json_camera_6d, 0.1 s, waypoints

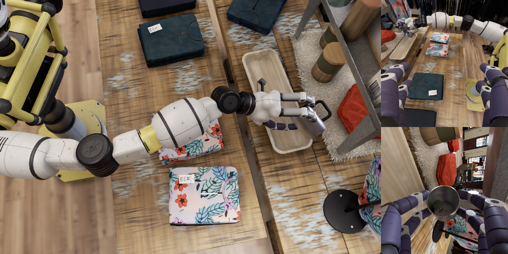R 432 -45 1220, 92 15 36, 39 -28 -88, 76, tips 30 -54 233, 29 47 233, -29 48 234, -29 -52 234. L -281 -644 1208, 24 93 29, -96 27 -10, 202, tips 29 117 235, 29 -117 234, -29 -117 234, -29 117 234. Camera 1287, -2 -37 -93
{"right": {"position": [0.432, -0.045, 1.220], "rotation": [0.031, -0.949, 0.314, 0.388, -0.278, -0.879], "gripper": 0.076, "thumb": [0.030, -0.054, 0.233], "index": [0.029, 0.047, 0.233], "middle": [-0.029, 0.048, 0.234], "ring": [-0.029, -0.052, 0.234]}, "left": {"position": [-0.281, -0.644, 1.208], "rotation": [0.171, 0.252, -0.953, -0.957, 0.274, -0.099], "gripper": 0.202, "thumb": [0.029, 0.117, 0.235], "index": [0.029, -0.117, 0.234], "middle": [-0.029, -0.117, 0.234], "ring": [-0.029, 0.117, 0.234]}}

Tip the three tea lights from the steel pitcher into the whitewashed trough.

{"right": {"position": [0.438, -0.046, 1.230], "rotation": [-0.026, -0.893, 0.449, 0.346, -0.430, -0.834], "gripper": 0.061, "thumb": [0.029, -0.039, 0.230], "index": [0.029, 0.020, 0.226], "middle": [-0.029, 0.020, 0.226], "ring": [-0.029, -0.018, 0.225]}, "left": {"position": [-0.281, -0.644, 1.208], "rotation": [0.171, 0.251, -0.953, -0.957, 0.274, -0.099], "gripper": 0.202, "thumb": [0.029, 0.117, 0.235], "index": [0.029, -0.117, 0.234], "middle": [-0.029, -0.117, 0.234], "ring": [-0.029, 0.117, 0.234]}}
